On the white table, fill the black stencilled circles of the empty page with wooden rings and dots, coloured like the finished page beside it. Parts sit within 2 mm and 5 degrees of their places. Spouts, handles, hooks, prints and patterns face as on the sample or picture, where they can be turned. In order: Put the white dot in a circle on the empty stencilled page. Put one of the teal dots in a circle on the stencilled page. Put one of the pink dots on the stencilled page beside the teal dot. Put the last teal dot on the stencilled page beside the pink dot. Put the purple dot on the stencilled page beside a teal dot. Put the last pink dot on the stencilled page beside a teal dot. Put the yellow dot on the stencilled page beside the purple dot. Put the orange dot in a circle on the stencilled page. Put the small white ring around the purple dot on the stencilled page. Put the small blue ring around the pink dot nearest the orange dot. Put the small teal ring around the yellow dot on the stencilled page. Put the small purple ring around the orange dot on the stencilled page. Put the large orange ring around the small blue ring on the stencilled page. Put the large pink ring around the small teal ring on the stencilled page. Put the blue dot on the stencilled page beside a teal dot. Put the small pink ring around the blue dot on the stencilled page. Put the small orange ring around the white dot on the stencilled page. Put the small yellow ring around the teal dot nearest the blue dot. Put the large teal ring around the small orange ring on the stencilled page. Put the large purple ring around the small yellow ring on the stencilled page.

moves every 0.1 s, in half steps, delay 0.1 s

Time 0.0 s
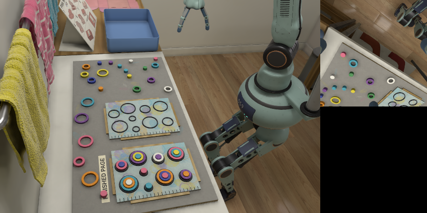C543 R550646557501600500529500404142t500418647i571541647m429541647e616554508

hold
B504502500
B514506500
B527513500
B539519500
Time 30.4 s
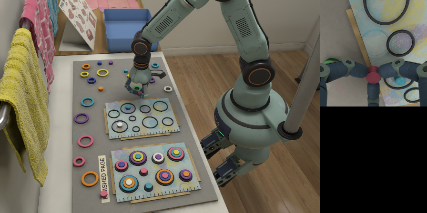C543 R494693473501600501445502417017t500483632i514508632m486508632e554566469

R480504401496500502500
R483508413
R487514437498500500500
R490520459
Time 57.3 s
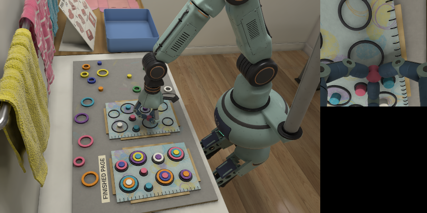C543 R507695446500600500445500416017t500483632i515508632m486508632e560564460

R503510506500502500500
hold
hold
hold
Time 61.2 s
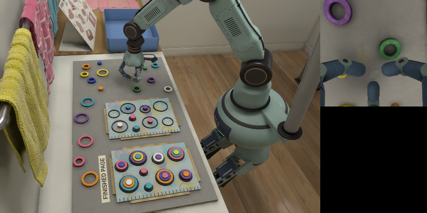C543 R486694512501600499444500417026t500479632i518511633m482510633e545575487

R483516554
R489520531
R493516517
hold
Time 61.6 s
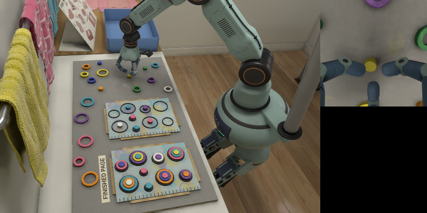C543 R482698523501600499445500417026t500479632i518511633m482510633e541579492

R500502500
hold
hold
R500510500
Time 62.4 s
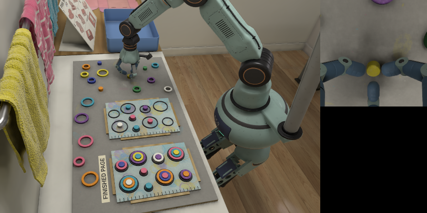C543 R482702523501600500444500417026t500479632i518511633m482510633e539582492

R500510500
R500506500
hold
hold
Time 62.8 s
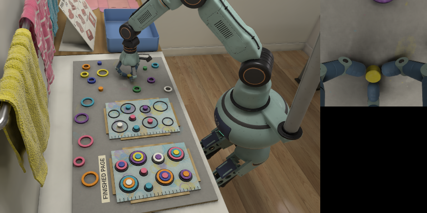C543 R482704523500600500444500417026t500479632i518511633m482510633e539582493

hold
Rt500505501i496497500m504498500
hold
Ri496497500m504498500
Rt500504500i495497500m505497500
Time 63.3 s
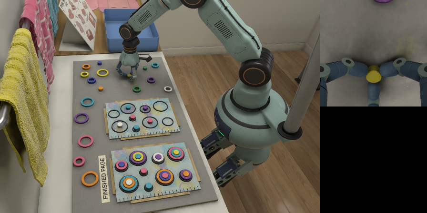C543 R482704523500600500444500417019t500483633i515509633m485509633e539582493

Rt500501498i497499498m503499498
Rt500503497i495497496m505497496
R500498500i494497495m505497495
R500494500i495497496
R502482498m505498497
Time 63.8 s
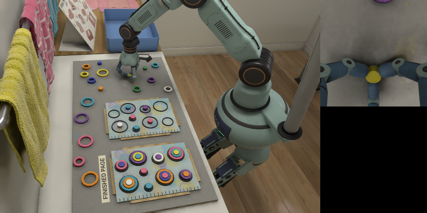C543 R482704523500600500444500417017t500483632i514508632m486508632e539582492

R505468494
R514458481
R529456459
R545464438
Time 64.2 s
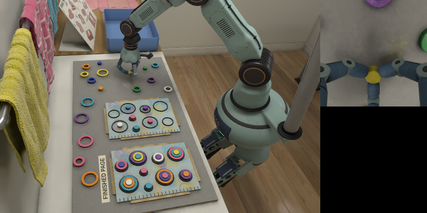C543 R484697520500600500444500417017t500483632i514508632m486508632e545575489

R556478425
R559492419
R559498419
R561500418
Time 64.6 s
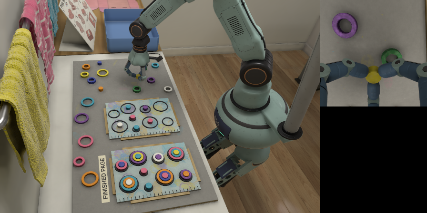C543 R496693504500600500444500417017t500483632i514508632m486508632e554566479

R561500418
R559500419
R559502419
R556506425
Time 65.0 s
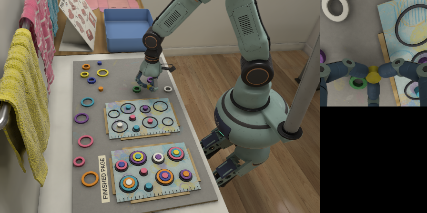C543 R509692486500600501444500417017t500483632i514508632m486508632e563561472

R549510436
R534514453
R520516472
R509514487i495498497m504497498
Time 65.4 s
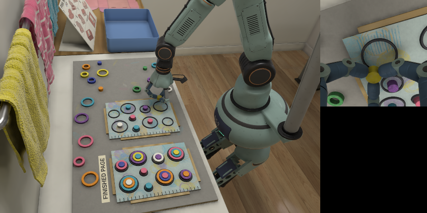C543 R518695473500600501445501417017t500483632i514508632m486508632e566559468

R504508496
hold
hold
R500508500
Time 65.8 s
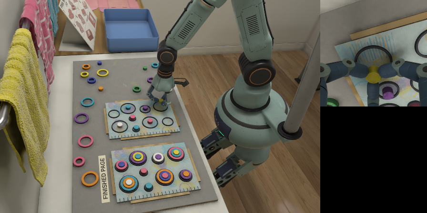C543 R519696472500600500444500417017t500483632i514508632m485508632e565560468

R500518500
R500524500
R500522500
R500516500
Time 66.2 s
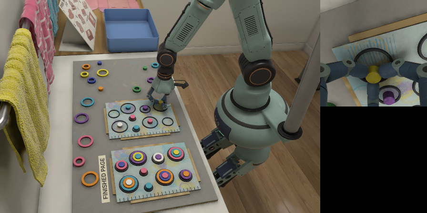C543 R519700472500600500444500417017t500483632i514508632m485508632e561562468

R500510500
R500506500
hold
hold
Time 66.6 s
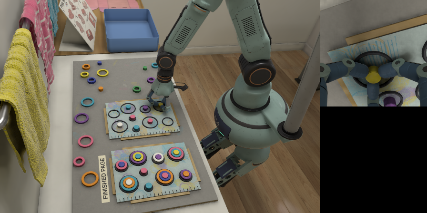C543 R519702472500600500444500417017t500483632i514508632m485508632e560563468

Rt500502499i497498498m504498498
R500500500t500501499i499499499m501499499
R500498500t500499500i501501500m499501500
Rt500497500i503502500m497502500
Rt500497500
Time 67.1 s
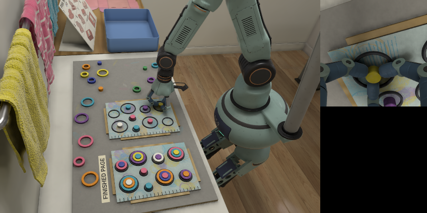C543 R519702472500600500444500417020t500482632i516509632m484509632e560562468

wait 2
Rm499501500
R500498500i501500500
R500488500
R496476500
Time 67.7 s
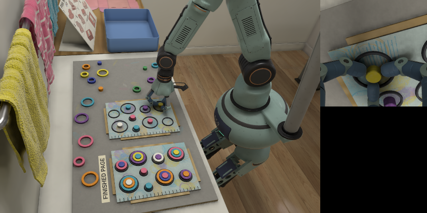C543 R519702472500600500445500417025t500480632i518510632m482510632e561562468

R480468506
R461468513
R434476524
R414486529
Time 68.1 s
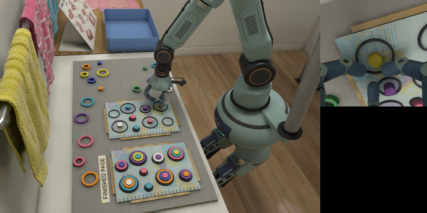C543 R513695474500600500444500417025t500480632i518510632m482510632e562561469

R402494532
R399500535
R403502534
R401500535
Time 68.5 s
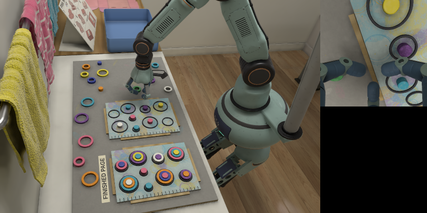C543 R492694482501600500444501417025t500480632i518510632m482510632e550569473

R400500533
R399500535
R403502534
R404504532
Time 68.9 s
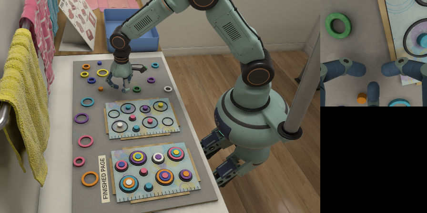C543 R470694489501600500444501417025t500480632i518510632m482510632e538581477

R414508529
R428512524
R451516516
R475520508
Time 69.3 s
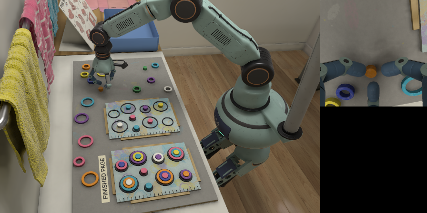C543 R453696495501600500444501417025t500480632i518510632m482510632e528593480

R488514503
hold
hold
hold
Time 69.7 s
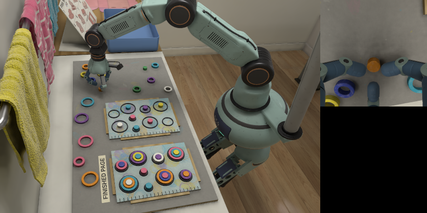C543 R451698496501600500444500417025t500480632i518510632m482510632e527595481

R502508500
R502518500
R500524500
R500522500
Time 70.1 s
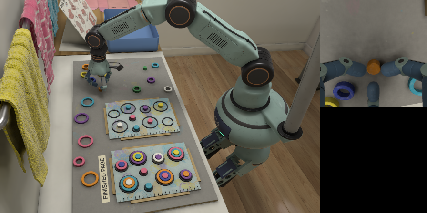C543 R451701496500600500444500417025t500480632i518510632m482510632e526597481

R500516500
R500510498
hold
R500502500
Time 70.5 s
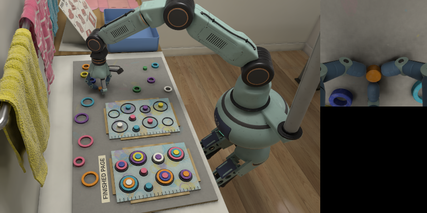C543 R451704496500600500444500417025t500480632i518510632m482510632e526598481

hold
hold
Rt500505500i496498500m504498500
hold
hold
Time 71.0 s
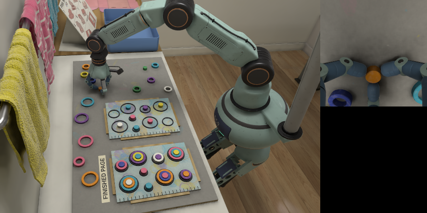C543 R451704496500600500444500417020t500483632i516509632m484509632e526598481

Rt500501500
Rt500500499i498499498m502499498
Rt500502498i495497497m505497497
hold
R500496500t500503498m505497497
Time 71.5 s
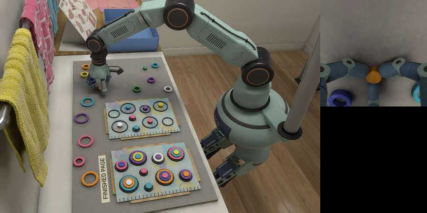C543 R451704496500600500444500417017t500483632i515508632m485508632e526598481

R500488500
R504474498
R513462493t500503499
R534454479
